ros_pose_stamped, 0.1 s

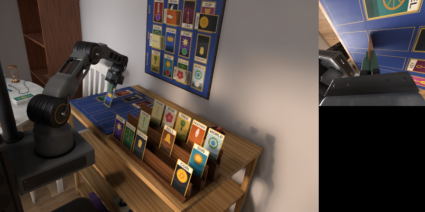R 500 298 101, -36 0 -93, 93 0 -36, 0. Base. Camera -162 -832 635, 62 65 -44, 75 -66 6
pose: {position: {x: 0.5002, y: 0.2979, z: 0.1009}, orientation: {x: -0.697, y: -0.694, z: 0.127, w: 0.129}}
gripper: {position: 0.0000}
base: {forward: 0.0000, left: 0.0000, turn_left: 0.000}

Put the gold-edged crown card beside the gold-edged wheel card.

pose: {position: {x: 0.5045, y: 0.2981, z: 0.0994}, orientation: {x: -0.694, y: -0.691, z: 0.141, w: 0.143}}
gripper: {position: 0.0400}
base: {forward: -0.0001, left: 0.0000, turn_left: -0.001}
